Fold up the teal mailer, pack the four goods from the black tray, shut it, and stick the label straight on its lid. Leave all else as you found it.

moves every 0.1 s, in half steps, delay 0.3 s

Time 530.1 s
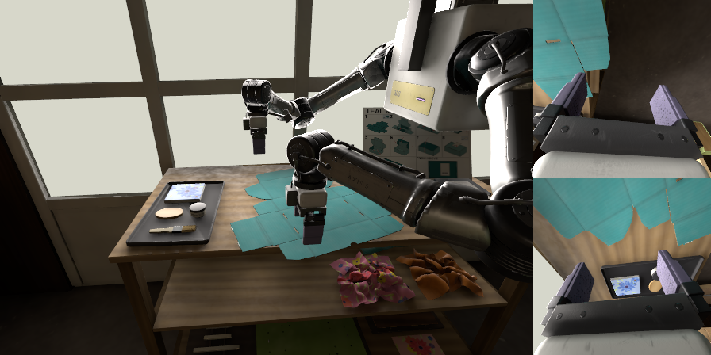C525 R492574466500600500507500400094e534558529 L521590374500600500507500400094e581552319

hold
R500498500 L500498500
R500492500e500492500 L500492500e500492500
R500482500e500482500 L500482500e500482500
R500472500e500470500 L500472500e500470500
R500464500e500464500 L500464500e500464500
R500456500e500458500 L500456500e500458500
R500448500e499454499 L500450500e499454499
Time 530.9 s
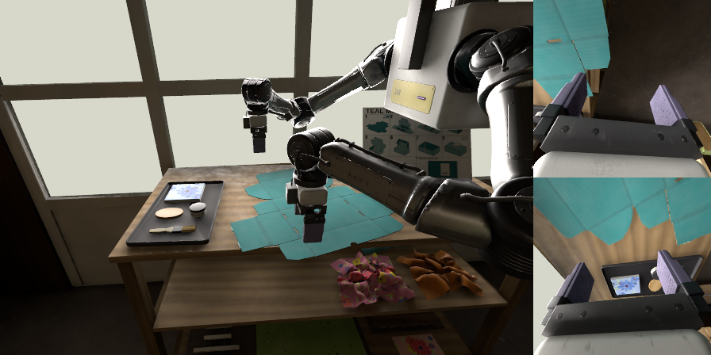C525 R492572466500600500507500400094e534556529 L521588374500600500507500400094e581550319

R499448499e497452500 L500448500e499454499
R497454500e499456499 L499454499e500456500
R500456500e500456500 L500454500e500456500
R501456501e500456500 L500456500e500456500
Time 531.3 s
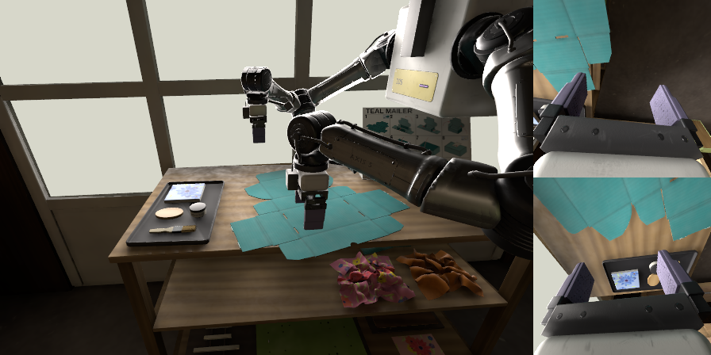C525 R492563466500600500507500400094e533548529 L521579374500600500507500400094e581542319

R500454500e500456500 L500454500e500456500
R500454500e500456500 L500454500e500456500
R500458500e500456500 L500458500e500456500
R500460500e501458501 L500460500e500458500
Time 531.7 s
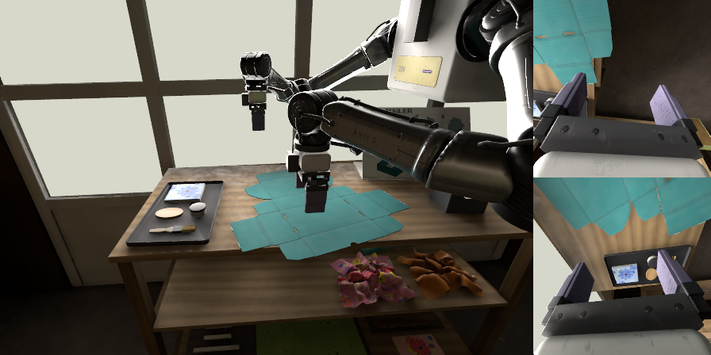C525 R492553466500600500507500400094e533539529 L521569374500600500507500400094e581533319

R500458500e500458500 L500458500e500456500
R500458500e500458500 L500456500e500458500
R500458500e500458500 L500458500e500458500
R500460500e501458501 L500460500e500458500
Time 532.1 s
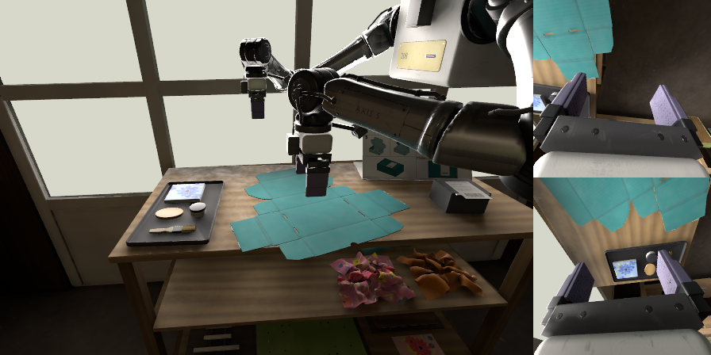C525 R492544466500600500507500400094e533530529 L521561374500600500507500400094e581524319

R500456500e500456500 L500458500e500456500
R500458500e500456500 L500458500e500456500
R500456500e500456500 L500456500e500456500
R500456500e500456500 L500454500e500456500
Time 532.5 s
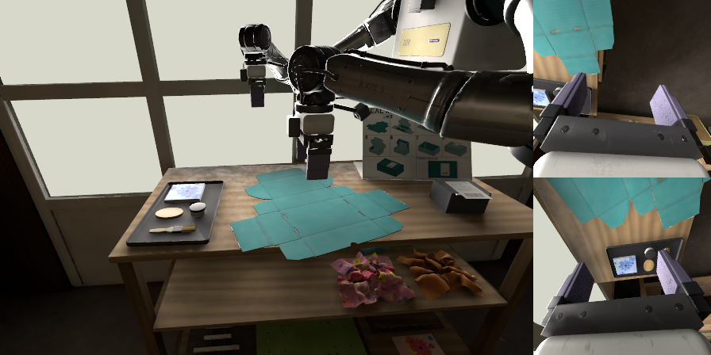C525 R492536466500600500507500400094e533521529 L521552374500600500507500400094e581515319

R500454500e500456500 L500454500e500456500
R500456500e500456500 L500456500e500456500
R500458500e500456500 L500458500e500458500
R500458500e500458500 L500458500e500458500
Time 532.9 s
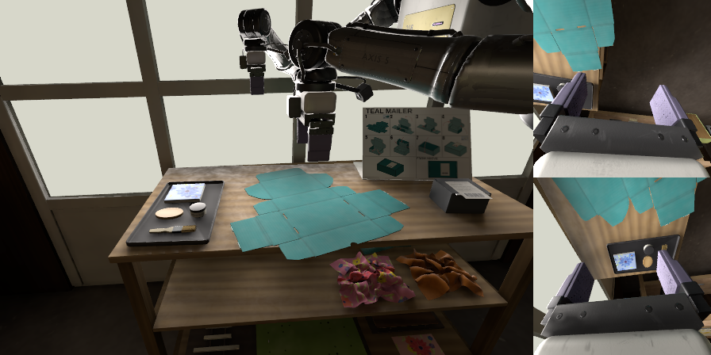C525 R492527466500600500507500400094e533512529 L521543374500600500507500400094e581506319

R500460500e500458500 L500460500e500458500
R500458500e500458500 L500458500e500458500
R500460500e500458500 L500460500e500458500
R500458500e500458500 L500458500e500458500
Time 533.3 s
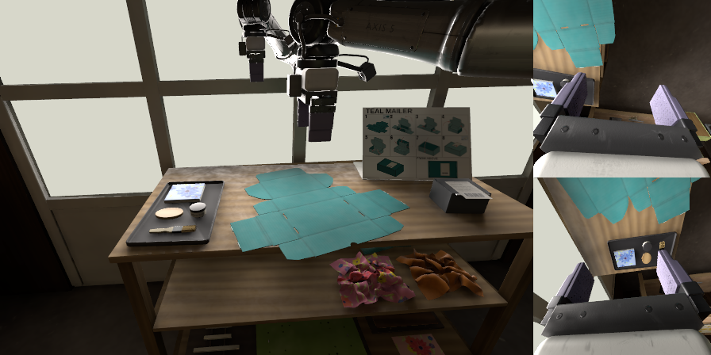C525 R492518466500600500507500400094e533503529 L521534374500600500507500400094e581497319

R500460500e501460501 L500462500e500458500
R500466500e503462500 L500468500e501462501
R500478500e504470501 L500476500e501470501
R500488500e503482500 L500486500e501482501
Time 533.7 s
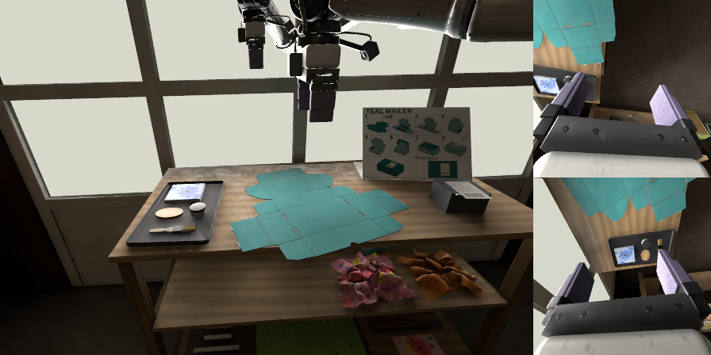C525 R492509466500600500507500400094e533494529 L521525374500600500507500400094e581488319

hold
hold
hold
hold
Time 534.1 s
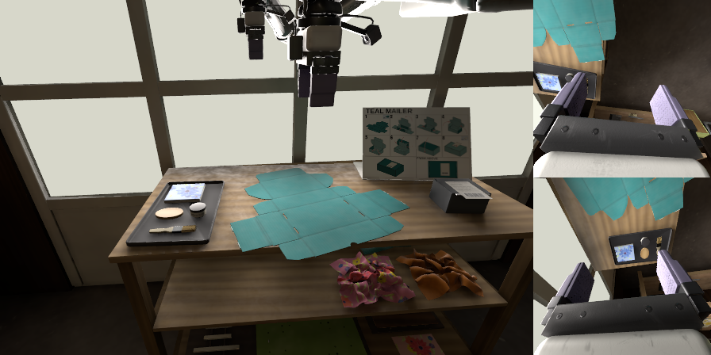C525 R492504466500600500507500400094e534488529 L521520374500600500507500400094e581482319

hold
R513506493500500500460e498496507 L514508503500500500460
R528516486500502500460e500494514 L532520508500502500460
R556534471500502500460e503494520 L562540515501504499460
R578548457497502500460e501494518 L586554522503506500460
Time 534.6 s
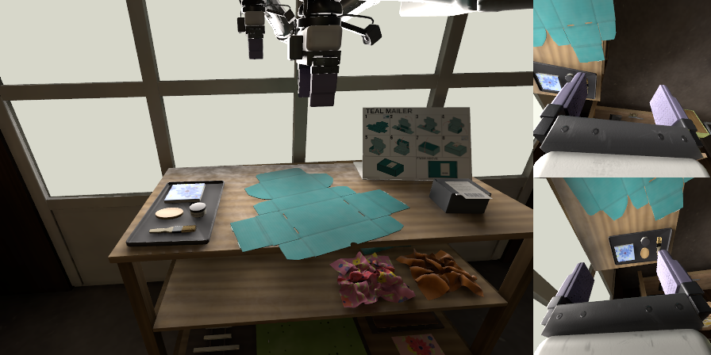C525 R492504466500600500507500400094e534488529 L521520374500600500507500400094e581482319

R597560448497504500460e498490516 L607568527503506500460
R605566445499506499460e499498501 L614574529503506500460
R607568441499506499460e510522482 L617574529503506500460
R607568441496504499460 L617574529503506500460
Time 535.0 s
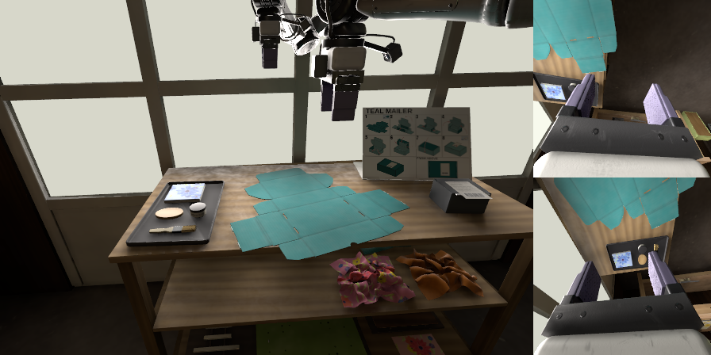C525 R504512459499600500506500400067e534487532 L535529378500600501504501400068e588484317

R610568441496504499460 L618574530503508500460
R608568442497504500465 L617576529503508500463
R607568441497504500500 L617576529504506499500
R607566441497504500500 L617574529504506499500
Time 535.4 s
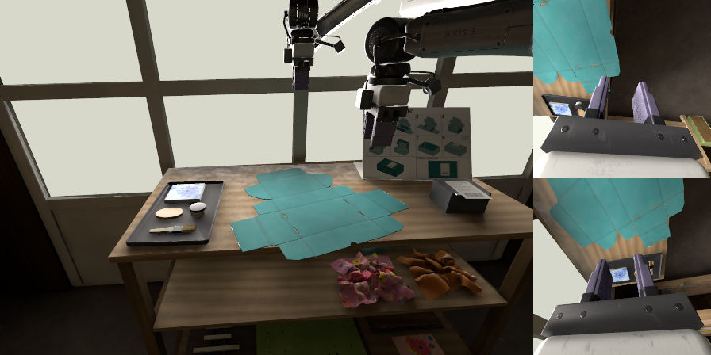C525 R526526448500600498502498400031e536491529 L559545384500600503500503400032e602487315

R607566444499504499500e545554445 L617574531503506500500
R605566442499504499500e546550444 L617574529503506500500
R598562446497504500500e549546447 L610570527503506500500
R591556450497504500500e549540453 L599562524501506499500
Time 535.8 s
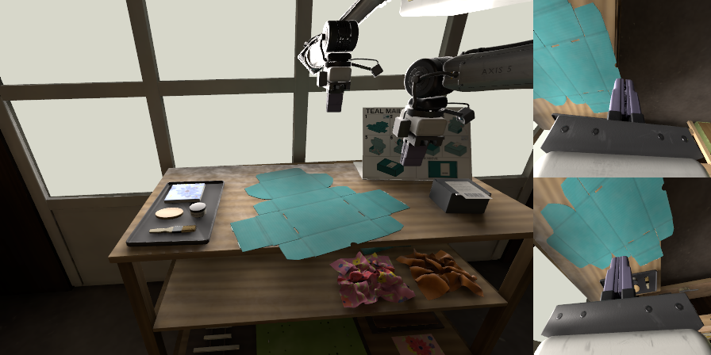C525 R549540436500600496499496400000e545504520 L583560391500600505495505400000e614492316

R566542464499504501500 L573546518501504499500
R540526478 L546530513
R517510489 L521514505501502501500
R506502497
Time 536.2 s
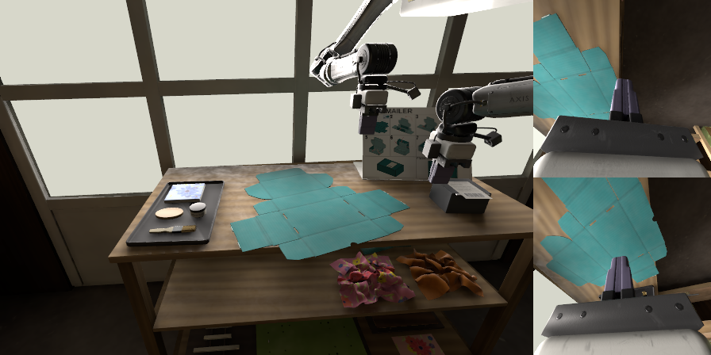C525 R569552425500600496496496400000e555513509 L605574396501600506491506401000e626497320

hold
hold
hold
hold
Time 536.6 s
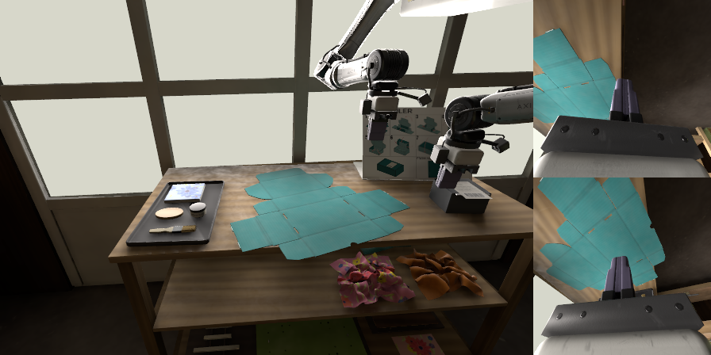C525 R572554423499600495495495400000e558516506 L609577397500600507490507401000e629499322

Re513510502
R500500500e538524502
Re558534502
Re566536500
Re567534497
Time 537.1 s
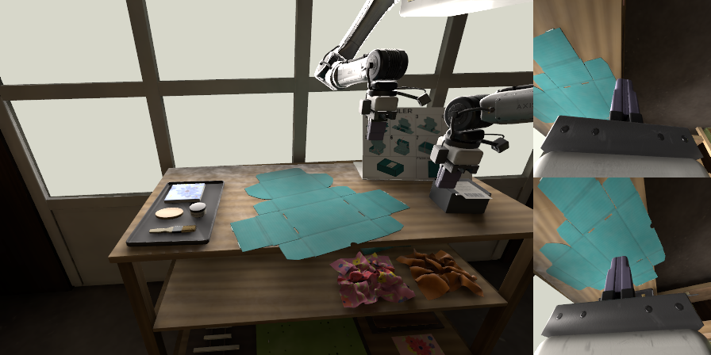C525 R572554424499600495495495400000e559516506 L609577397500600507490507401000e629499322

Re568532492
Re557524492
hold
hold
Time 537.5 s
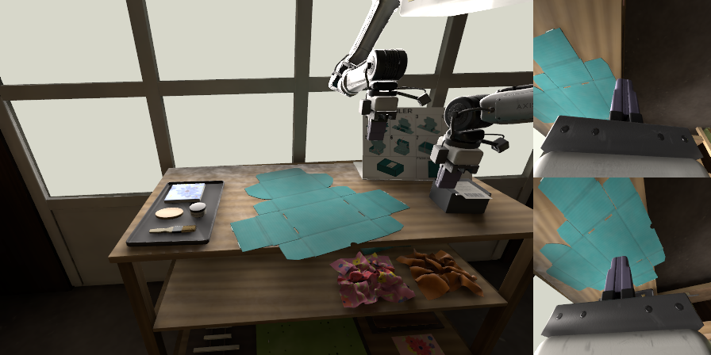C525 R572554424500600495495495400000e571523506 L609577397500600507490507401000e629499322

hold
B501500498
B503500493
B507500484
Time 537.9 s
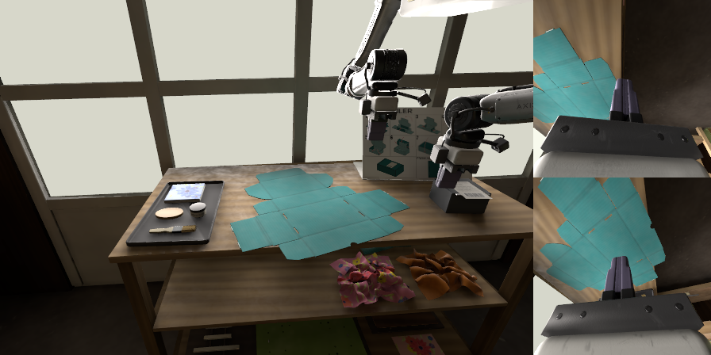C525 R572554424499600495495495400000e579526505 L609577397500600507490507401000e629499322

B512500474
B518500464
B522501456
B526502448
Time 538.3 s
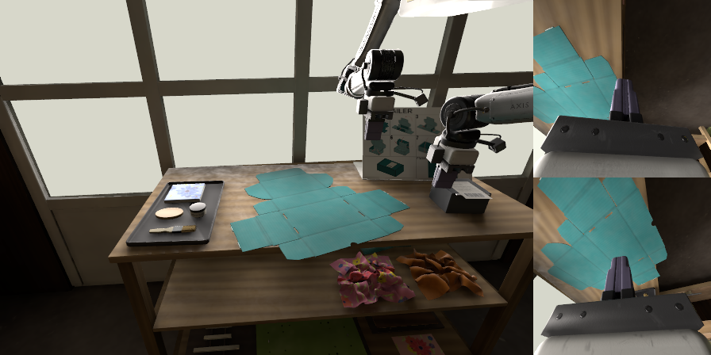C525 R570554425499600495492495400000e578526506 L606577398501600507487507401000e625499322

B530503440
B534505433
B537507427
B539509423
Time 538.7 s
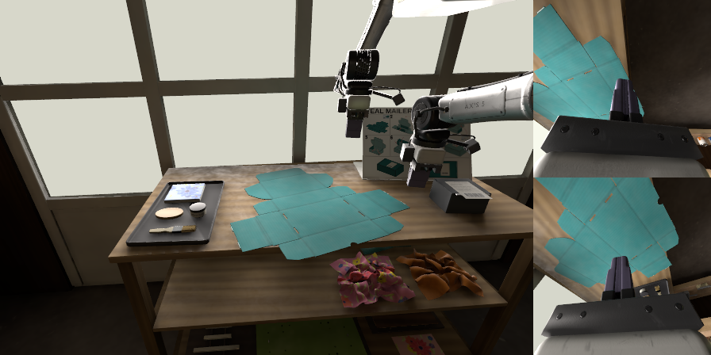C525 R557554431499600495479495402000e577526511 L589577400501600507474507404000e601499322

B541512419
B543515416
B543518414
B542521413
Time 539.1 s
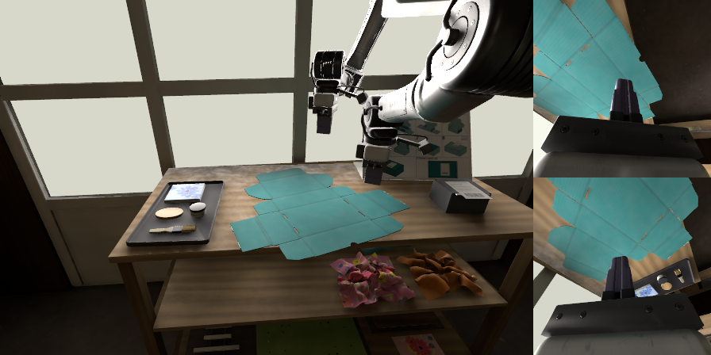C525 R538554443498600496459495409000e575526516 L563577405503600507454507411000e560499326

B540524415
B538526416
B536527418
B532527422
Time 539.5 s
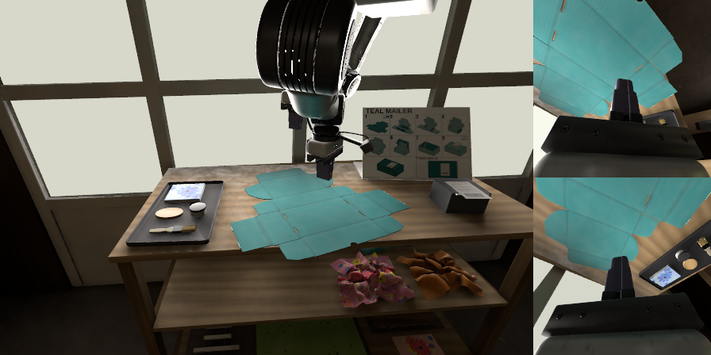C525 R519554456497600496438495422000e572526519 L534577414504600506434507425000e512499338

B528527427
B524525432
B520524438
B516522446
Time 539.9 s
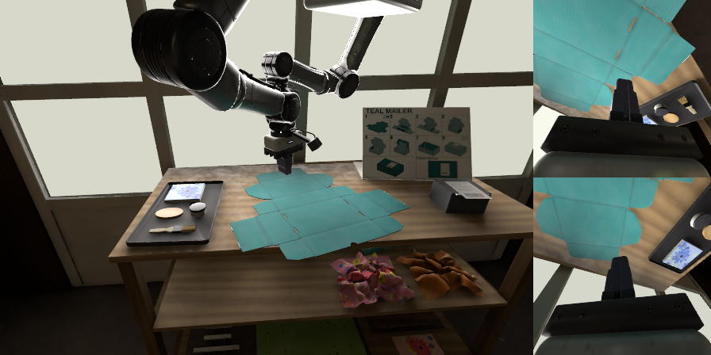C525 R504554469496600497422495438000e571526518 L509577424505600505418507443000e470499356

B513519454
B510515463
B507511471
B504508481
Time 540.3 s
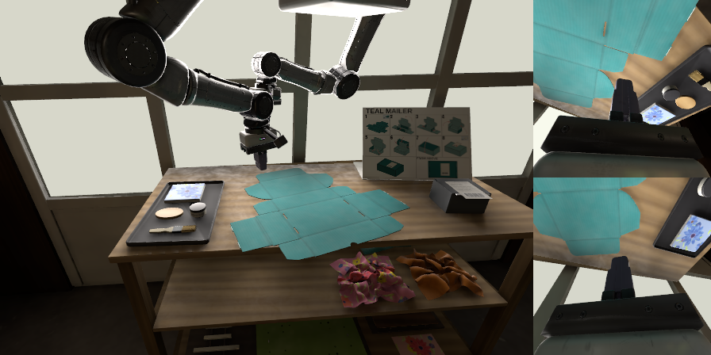C525 R496554477496600498412495452000e570526514 L493577432506600503410507457000e442499374

B502504490
hold
hold
hold
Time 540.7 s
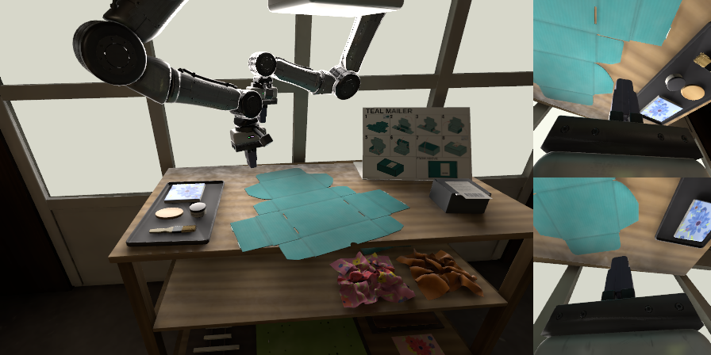C525 R494554481495600498409495459000e570526512 L487577436507600503407507464000e430499383

hold
hold
hold
R516506496 L501502499
